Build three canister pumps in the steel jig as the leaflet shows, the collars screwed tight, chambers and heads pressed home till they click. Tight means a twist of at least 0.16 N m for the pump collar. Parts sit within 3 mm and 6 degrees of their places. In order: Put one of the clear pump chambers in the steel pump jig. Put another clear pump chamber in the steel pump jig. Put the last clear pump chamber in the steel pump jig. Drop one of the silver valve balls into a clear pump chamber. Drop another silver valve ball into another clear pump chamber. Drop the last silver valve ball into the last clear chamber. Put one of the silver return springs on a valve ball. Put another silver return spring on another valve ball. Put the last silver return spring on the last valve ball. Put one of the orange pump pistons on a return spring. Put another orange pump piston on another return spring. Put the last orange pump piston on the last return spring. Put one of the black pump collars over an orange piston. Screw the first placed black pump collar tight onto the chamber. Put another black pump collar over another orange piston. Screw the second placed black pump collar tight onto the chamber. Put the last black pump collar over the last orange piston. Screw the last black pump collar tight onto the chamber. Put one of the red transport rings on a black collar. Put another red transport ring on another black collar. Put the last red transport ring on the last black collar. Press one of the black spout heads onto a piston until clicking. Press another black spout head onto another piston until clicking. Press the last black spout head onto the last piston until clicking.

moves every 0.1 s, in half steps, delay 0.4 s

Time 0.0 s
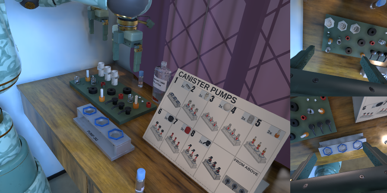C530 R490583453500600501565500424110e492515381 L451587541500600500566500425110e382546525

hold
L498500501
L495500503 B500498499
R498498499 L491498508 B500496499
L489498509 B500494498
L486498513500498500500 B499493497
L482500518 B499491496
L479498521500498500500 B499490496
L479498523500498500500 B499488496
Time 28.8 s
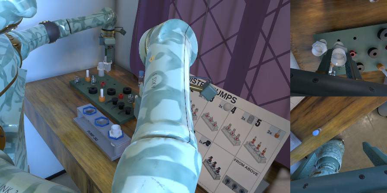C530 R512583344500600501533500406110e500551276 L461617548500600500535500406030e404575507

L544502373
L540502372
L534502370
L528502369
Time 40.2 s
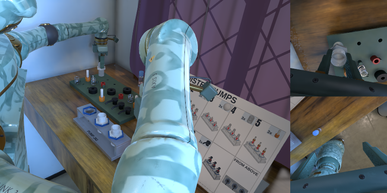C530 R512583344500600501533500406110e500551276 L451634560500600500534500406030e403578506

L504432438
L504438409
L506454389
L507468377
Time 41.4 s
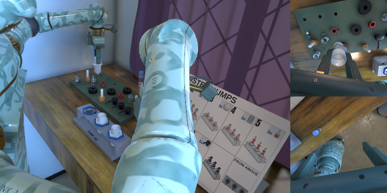C530 R512583344500600501533500406110e500551276 L453610518500600501534501406030e383570506

L508506373e551494505
L508508373
L508514375
L506526387
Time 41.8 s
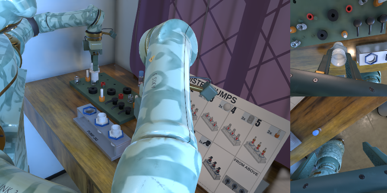C530 R512583344500600501533500406110e500551276 L455608492500600501534501406030e386570507

L504538409
L503540447
L500536477498502499500
L500522494
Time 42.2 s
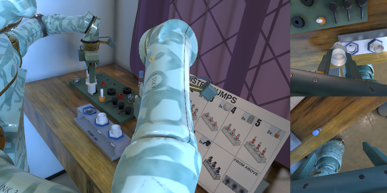C530 R512583344500600501533500406110e500551276 L456610466500600501534501406030e399570507

hold
hold
hold
hold
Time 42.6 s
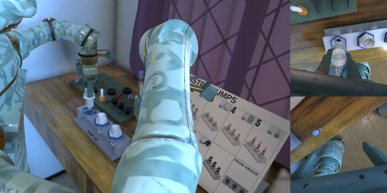C530 R512583344500600501533500406110e500551276 L457618454500600500533500406030e408573506

L498504501500498500500
L498508501500496500500
L498510501500496500500
L498510499
L498512499
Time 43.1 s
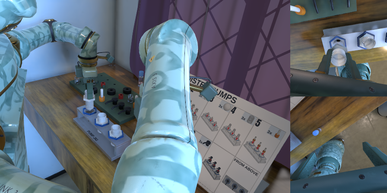C530 R512583344500600501533501406110e500551275 L457619453500600500533500406030e408573506

L498512499
L498510499
L500510500
L500510500
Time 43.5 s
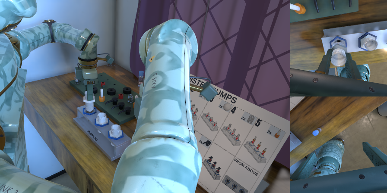C530 R512583344500600501533501406110e500551275 L456621454500600500535500406030e407574506

L498512499
L498512499
L500510500
L500510500
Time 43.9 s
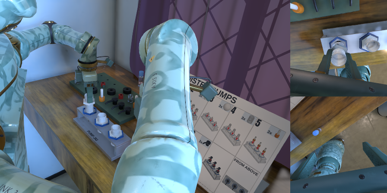C530 R512583344500600501533501406110e500551275 L456623454500600500535500406030e407575506

L500510500
L498510499
L498510499
L498512499
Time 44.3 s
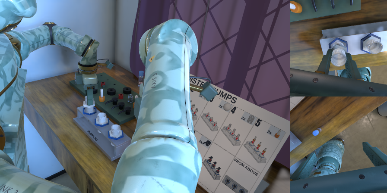C530 R512583344500600501533501406110e500551275 L456626454500600500535500406030e407577506

L500512500
L500510500
L500510500
L498510499
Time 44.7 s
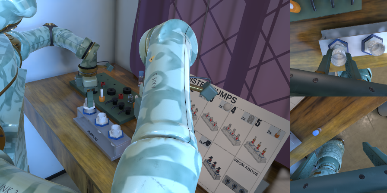C530 R512583344500600501533501406110e500551275 L456628454500600500535500406030e406578506

L498510499
L498510499
L500512500
L498512499
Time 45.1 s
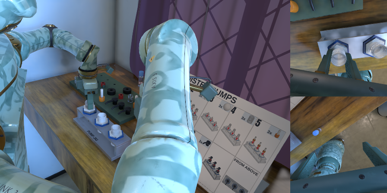C530 R512583344500600501533501406110e500551275 L456631454500600500535500406030e406579506

L498512499
L498516499
L498522499
L498524499499500502500
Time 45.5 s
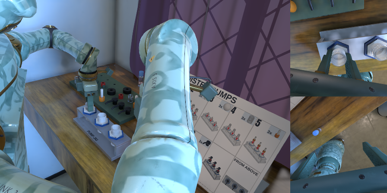C530 R512583344500600501533501406110e500551275 L456633454500600500535500406030e406580506

L500500500500500500500
R501500502
L498498499
hold
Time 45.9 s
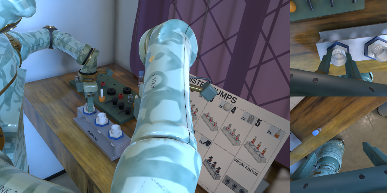C530 R512583344501600501533501406110e500551276 L456634454501600500535500406030e406581506

hold
hold
L498498499499500502516
hold
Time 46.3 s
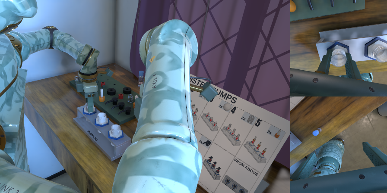C530 R512583344500600501533501406110e500551275 L456634454500600500535500406030e406581506

hold
hold
L498494499
L498482499
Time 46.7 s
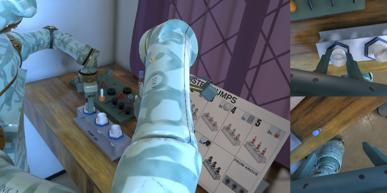C530 R512583344500600501533501406110e500551275 L456634454500600500536500407046e406580506

L500468500
L500454500
L499446512
L493448546500492500500
L485462581500484500500
